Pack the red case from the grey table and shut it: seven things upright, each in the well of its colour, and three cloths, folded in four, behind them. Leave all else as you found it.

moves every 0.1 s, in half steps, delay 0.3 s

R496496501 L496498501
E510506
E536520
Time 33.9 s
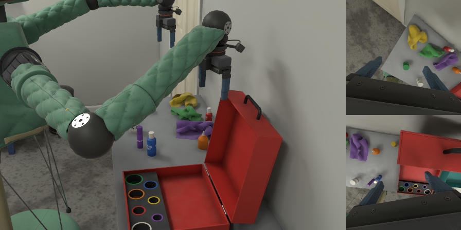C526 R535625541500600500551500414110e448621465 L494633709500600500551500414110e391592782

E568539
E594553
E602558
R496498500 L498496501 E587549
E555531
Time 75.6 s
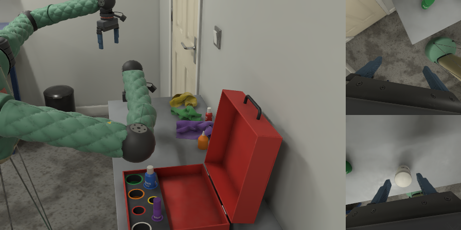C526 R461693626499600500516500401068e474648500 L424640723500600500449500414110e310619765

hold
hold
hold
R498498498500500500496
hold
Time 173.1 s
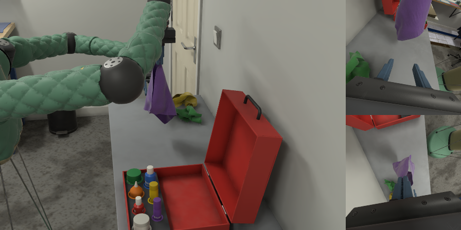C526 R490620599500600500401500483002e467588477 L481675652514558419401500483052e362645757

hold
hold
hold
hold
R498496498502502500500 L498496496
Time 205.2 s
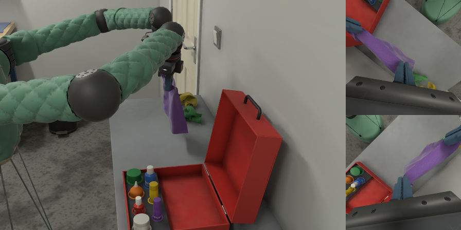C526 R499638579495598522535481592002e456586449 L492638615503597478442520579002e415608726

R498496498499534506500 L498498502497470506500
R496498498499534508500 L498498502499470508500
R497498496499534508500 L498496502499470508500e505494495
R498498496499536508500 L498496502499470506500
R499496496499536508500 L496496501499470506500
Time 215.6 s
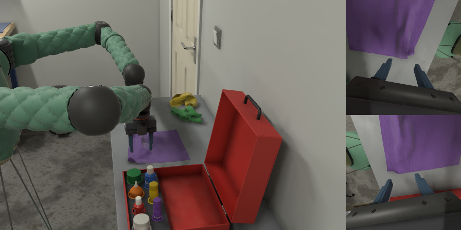C526 R475694563500600500597500522060e457594446 L465694619499600500401500485060e410625731

R522518503 L520518504
R510520501 L508518501
R504520500 L504520500
R500522500 L502522500e507514493
R500524500 L500524500e507512493
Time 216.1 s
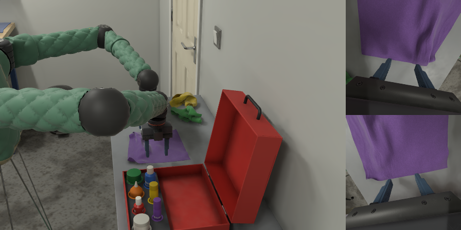C526 R489701565500600500598500519060e460598451 L478701621500600500401500484063e413629728

R498520500 L498520500
R498516500 L496516500
R498506500 L496506500500498500497
L498504500500498500496
hold
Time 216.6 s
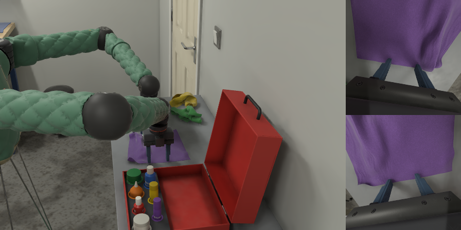C526 R489707565500600500598500519060e461601453 L479707622500600500401500484063e414631728

L500504500500500500503
hold
hold
R498504500500500500495 L498504500500500500494
hold
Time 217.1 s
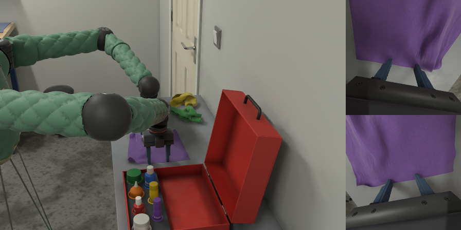C526 R489707565500600500598500519060e462601453 L478707621500600500401500483059e414631728

hold
hold
R498502500500500500493 L498502500500500500493
hold
hold
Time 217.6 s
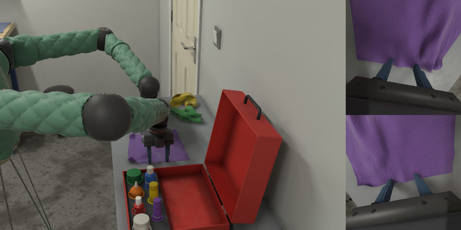C526 R489707565500600500598500519055e461602453 L479707621500600500401500483055e414631728

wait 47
R498502500500500500493 L498504500500500500493
hold
hold
hold
hold
hold
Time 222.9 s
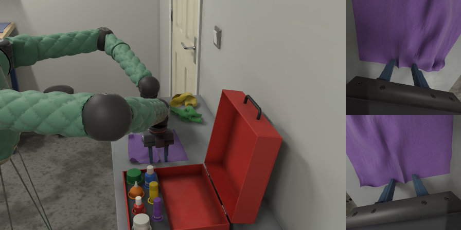C526 R489707565500600500598500519042e461602453 L479707621500600500401500483041e414632728

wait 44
R496502498498500500493 L498502500500500500493
hold
R498502500500500500500
hold
hold
hold
hold
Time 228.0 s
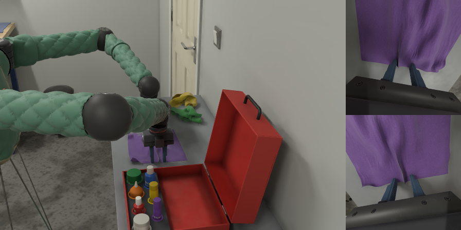C526 R489707565500600500598500519035e462601453 L479707621500600500401500483035e414632728

hold
hold
hold
hold
hold
hold
hold
hold
hold
hold
hold
hold
hold
hold
hold
hold
hold
hold
hold
hold
hold
hold
hold
hold
hold
hold
hold
hold
hold
hold
hold
hold
hold
hold
hold
hold
hold
hold
hold
hold
hold
hold
hold
R498502500500500500493 L498502500500500500493
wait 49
R498502498500500500493 L498502500500500500493
hold
hold
hold
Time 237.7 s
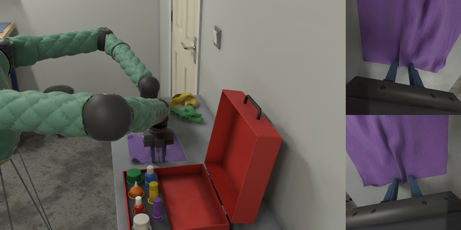C526 R489707565500600500598500519028e461602453 L479707621500600500401500483028e414632728

hold
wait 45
R496502500498500500492 L498502500500500500493
hold
R498502500500500500500 L498502500500500500493
hold
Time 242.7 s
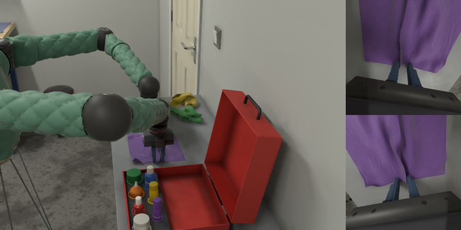C526 R490707565500600500598500519021e461602453 L479707621500600500401500483021e414632728

L498502500500500500497
hold
R498502498500500500495 L498502500500500500497
hold
hold
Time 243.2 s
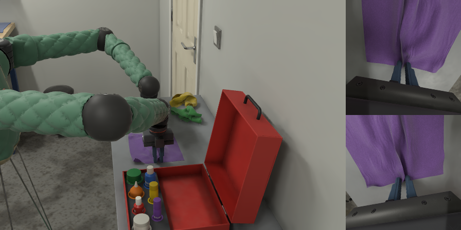C526 R489707565500600500598500519013e461602453 L479707621500600500401500483012e414632728

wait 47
R498502500498500500495 L498502500500500500495
hold
hold
hold
R498502498
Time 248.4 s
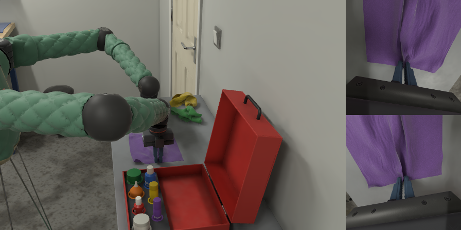C526 R489707565500600500598500519007e461602453 L479707621500600499401500483002e414632728

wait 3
R498498498 L498498502
R498490498 L498490502
R498478500 L498478500
R496464500 L496464500
R494452499 L494452499
R494444499e496478502 L494444499
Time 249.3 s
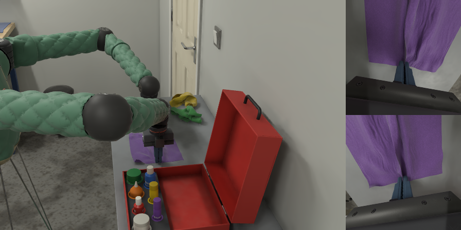C526 R490707565500600500598500519002e461601453 L479707622500600499401500483002e413631728

R492442497e494476499 L494442497e504474497
R490440497e493478495 L490440499
R484442496500498500500e493482493 L486442498
R478444495e493482495 L482442498
R476444495500496500500e491482493 L478444495
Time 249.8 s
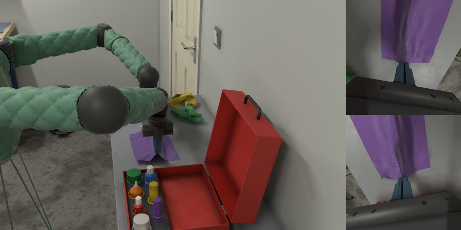C526 R489695565500600500598500519002e459595451 L478695621500600499401500483002e413626729

R476446495e491484493 L478448497
R478456495500498502500e495488495 L480456498
R482462498500498502500 L484462498
R486474498 L488474499
R492484499 L492484499
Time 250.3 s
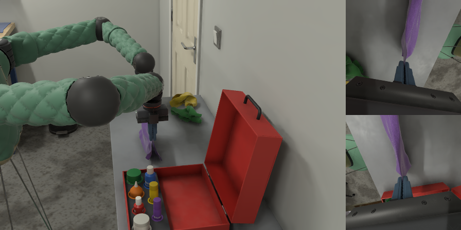C526 R484681564500600500598500521002e455588447 L474681621500600500401500483002e411619731

R496492500
R496496500
hold
hold
hold
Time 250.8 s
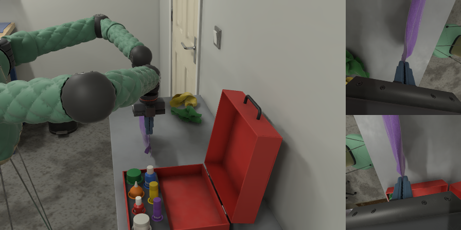C526 R481675564499600500598501522002e453586445 L471675621500600500401500483002e410616731

hold
hold
hold
hold
hold
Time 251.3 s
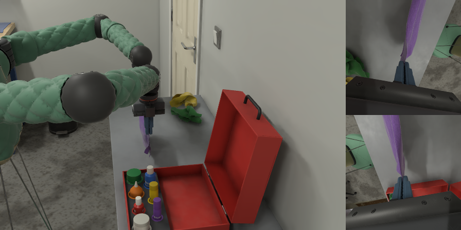C526 R481675564499600500598501522002e453586445 L471675621500600500401500483002e410616731

hold
hold
hold
hold
hold
hold
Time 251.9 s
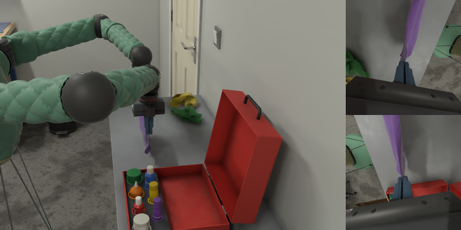C526 R481675564499600500598501522002e453586445 L471675621500600499401500483002e410616731

R496498502 L494498501
R489498505500498498500 L489498505
R483500510 L483502510
R474502515500498500500 L474504513
R467506520500498500500 L468506518
R463508524500496500500 L463506524
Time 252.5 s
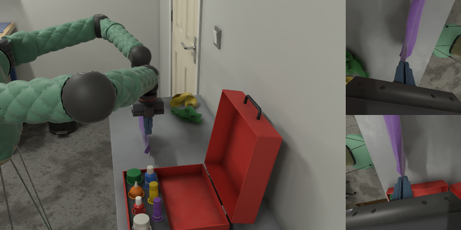C526 R480675564500600500597500522002e453585445 L470675621500600500401500483002e409616732

R467510524500496502500 L465508524500500502500
R475512521499498506500 L475512521499500506500
R492518515499498512500 L494518515499500512500
R511524509498498516500 L513522508498500516500
R526528505498500520500e521526527 L524526505498500518500
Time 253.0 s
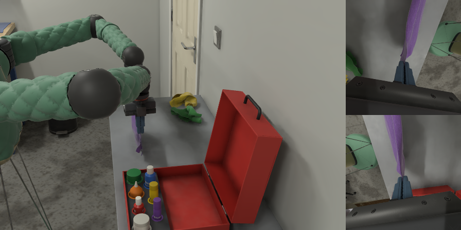C526 R472678570499600500597501525002e456586450 L462678627499600499401499483002e403618737

R530528504498500520500e521530527 L528528503498500520500
R530524504498500518500 L530526504498500520500e531518478
R530524504496500518500 L532524504498500518500e531516476
R532524504496500518500 L532524504498500516500e531520474
R532526506498500516500 L532526506498500516500e529524475
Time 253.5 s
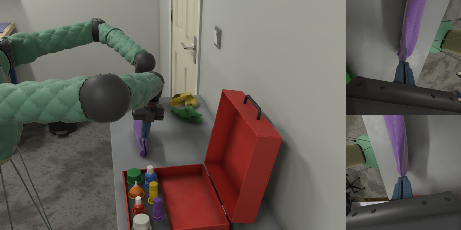C526 R477685572483599497595517525002e460591456 L467685629483599497403483484002e405622736

R532524506498500516500 L532524506496500516500e529524473
R532526504496500516500 L532524504496500516500e534526468
R532522504496500516500 L532522504498500516500e532522470
R532526504498500516500 L532526504498500518500
R534524506498500516500 L534522504498500516500
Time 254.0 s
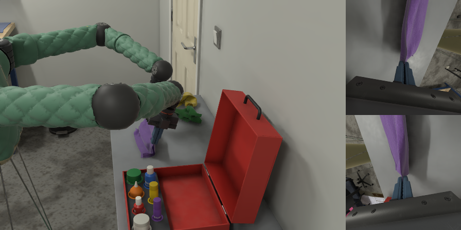C526 R486692574468595495591532525002e465599462 L476692631468595494407468484002e411626730

R534522506498500516500 L534522504498500516500
R530518504496500514500 L530520506498500514500
R528516503497500512500 L528516505499500512500
R526514503499500512500 L526512503499500510500
R524510503499500510500 L524508503499500510500
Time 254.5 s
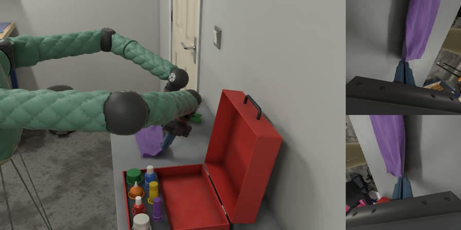C526 R495699576454589492585546524002e469607470 L485699632454588492413453485002e418631723

R516506502499500506500 L518506502
R508502501500500504500 L508502501500500504500
R502498500 L502500500
Le512502485
L498496498
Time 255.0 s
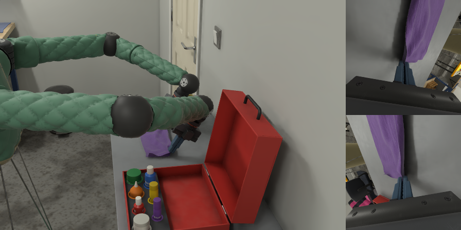C526 R501703577447584491581554523002e471612477 L492703634447584491417446486002e423634718

hold
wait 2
R500498498
L500498500
hold
L498496498
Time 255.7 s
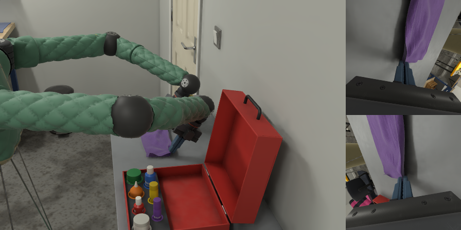C526 R502703577446584491581554523002e472613477 L492703633446584491417446486002e424634717

hold
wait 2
R500498500 L502498500
R506498501 L506498501
R512498501 L512498501
R518498502 L516498502
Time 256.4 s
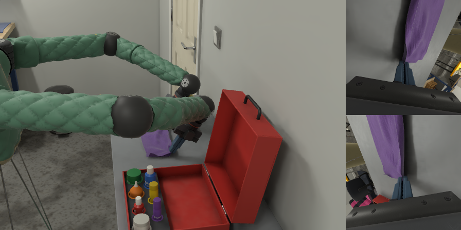C526 R502703577446584491581554523002e472613477 L492703633446584491417446486002e424634717

R520498502 L520498502
R520498502 L520498502
R514498502 L514498502
R508496499 L508496501
R502496498
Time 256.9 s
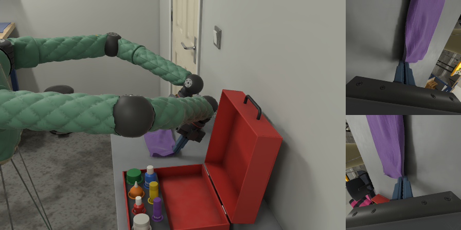C526 R506703577446584491581554523002e472614480 L496703634446584491417446486002e425634715

hold
hold
hold
R500502500500500504500 L502502500500500504500
R504504500499500508500 L504506500499500508500
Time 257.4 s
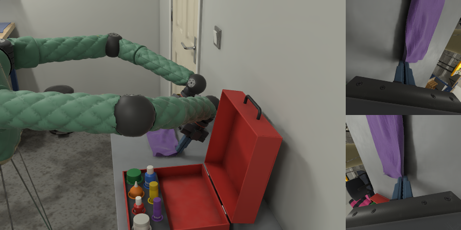C526 R508703578446584491581554523002e473614481 L498703635446584491417446486002e426634714

R506508501497500510500 L506508499499500510500
R506506501497500508511 L506506501499500508511
R506498501 L506496501
R508486499500500500518 L506486501500500502510
R512476501500500498500 L512474499500500498500
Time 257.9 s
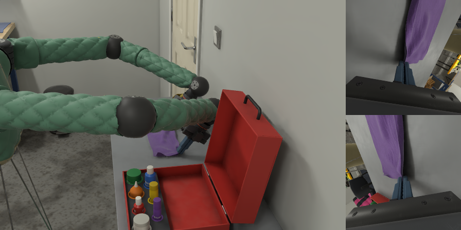C526 R509705578442581490578559522002e473616484 L500705635442581490420441487002e428636711

R516470502503500494500 L516470502501500494500e514488482
R520464502503500490500 L520464502501500490500e512482485
R520462502501500488500 L520462502501500488500e510486487
R518464502501498488500 L518462504502500486500e509488489
R514466504503494488503 L513466506501500488503e505488493
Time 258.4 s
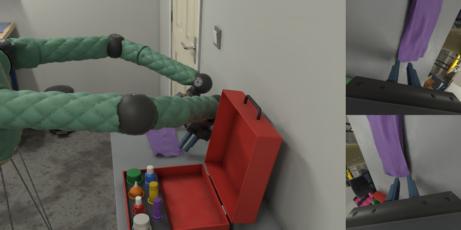C526 R513700579443582490579557522020e474615485 L503700635443582490420442486020e429634710

R503474504505488491500 L503472508501498488500e502492500
R495478505507482491503 L495476511499498488505e495494509
R487484504509474491500 L486480514499500488500
R483480506511468491504 L482478516499500488500
R479488507511466491500 L478482517497498488500
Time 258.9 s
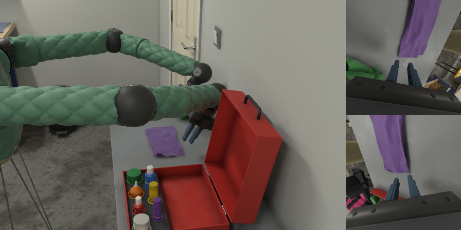C526 R517693580452587490582549529026e473608485 L507692637453588491414452485025e428628712

R481486508511466491504 L477482519497498488505
R481484508511466493500e503494512 L479480520497498488500
R481486508509466493503e501496508 L480480518499500488500
R481486508511466491500e502502504 L480480518499500488500
R481486508511466491504e502504504 L480482518497498488505
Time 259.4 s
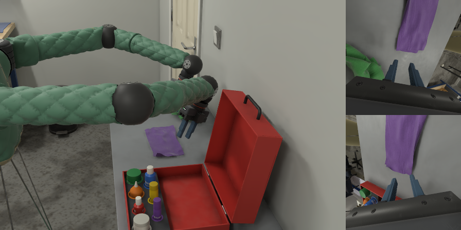C526 R513689582463592486573538557034e472606482 L502688642463592489409462485030e420626721

R481484508511466491500 L480482516497498488500
R481484510511466491504 L480480518497500488503
R483486508511468491500 L480480516497500488500
R483486508511468491503 L480480518499498488500
R481486508511466493500 L480482518499498488500
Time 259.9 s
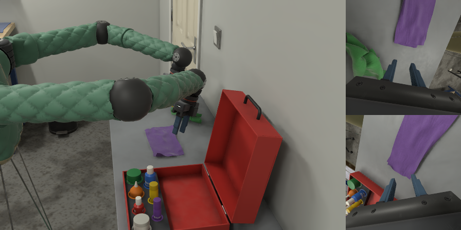C526 R508686585475596485554527580045e471602480 L497684647474596487405472485038e411623730

R481484510511466493504 L480480516498500486505
R481484510511466491500 L478480517498500486500
R481484510511466491504 L480478518497498488503
R481484508511466491500 L480478518499498488500
R481484508511466491503 L480480518499498488500
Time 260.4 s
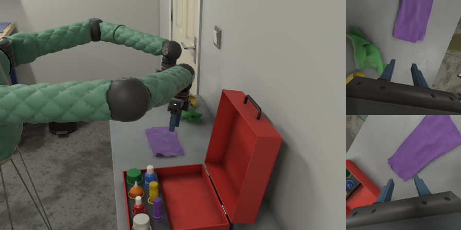C526 R504683588486598489528515595052e470601477 L492679652486598485403484485043e401622738

R481486510511468493500 L480482516497500488500
R483486510511468493500e500502500 L482482516497500488504e474496517
R485488508509472493500e500502500 L484482512499500490500
R487488506507478495503 L487484510499498492500
R490492503504486497500 L489490505
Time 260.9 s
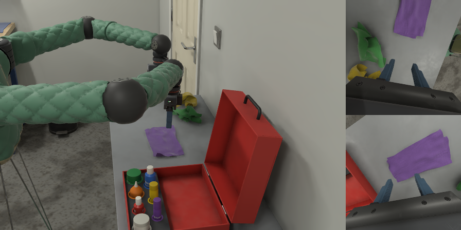C526 R499679591496600496498504600059e469600473 L487675658497599483401495484050e391621745

R494496501502492498500 L494494503500500498500
hold
R498498498
hold
hold
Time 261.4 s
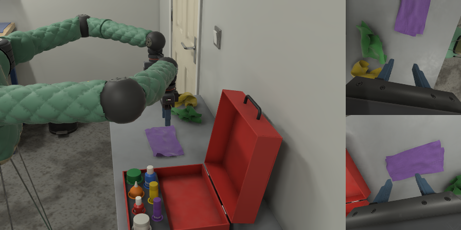C526 R497678592500600499483501599062e468599471 L485673660503598483401500483050e385620749

hold
hold
R497496496 L496496498
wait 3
R498504502
R497510508502500500503
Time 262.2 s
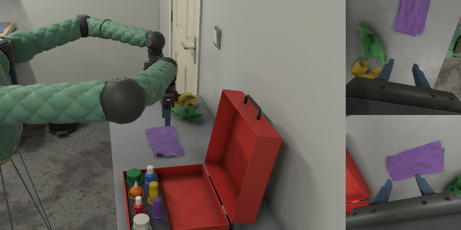C526 R496678592500600499483501599062e468599471 L485673660503598483401500483050e385620749

R496522514
R496534520500498498505
R494546530
R493556537500498500500
R494556535
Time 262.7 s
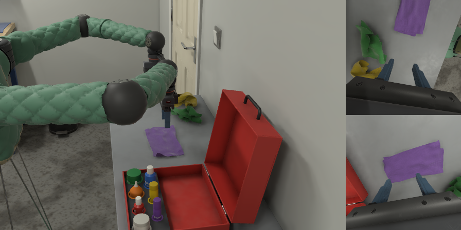C526 R496681595500600500483500599067e469601472 L485673660503598483401500483050e385620749

R494550530
R496538518
R497528510502500498503
R498522504e506520519
R498524502500498500500e506516521
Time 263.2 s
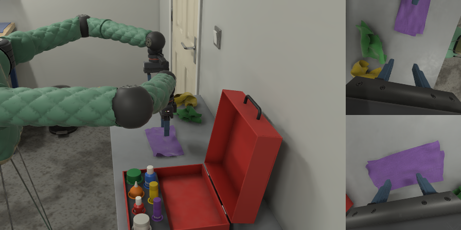C526 R495696603500600500482500598067e472609482 L485673660503598483401500483050e385620749

R498522500
R498522500500500500500
R500522498
R498522498
R496520498
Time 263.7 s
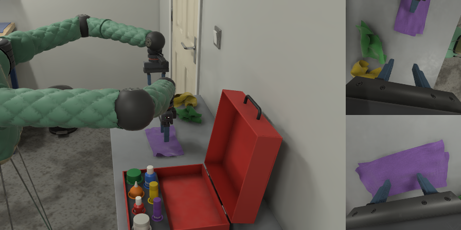C526 R495703605500600500481500598070e473612485 L485673660503598483401500483050e385620749

R498514498
hold
R498504498500500500497
R498504498500500500509
hold
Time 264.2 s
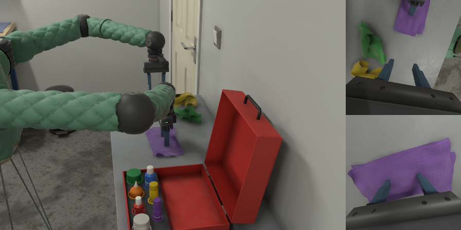C526 R495707605500600500481500598070e474615485 L485673660503598483401500483050e385620749

hold
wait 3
R498504496500500500493
hold
hold
hold
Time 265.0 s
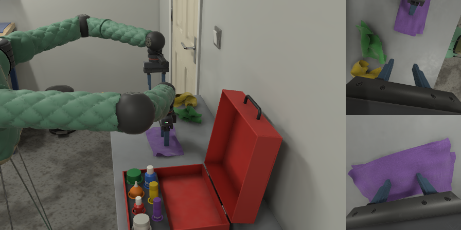C526 R495707605500600500481500598069e474615485 L485673660503598483401500483050e385620749

R498504498500500500492
hold
hold
hold
R498504498500500500492
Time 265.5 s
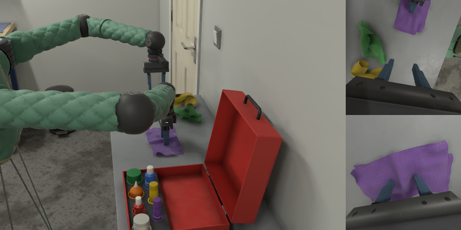C526 R495707605500600500481500598054e474615485 L485673660503598483401500483050e385620749

hold
hold
hold
R498502496500500500492
hold
R498502498
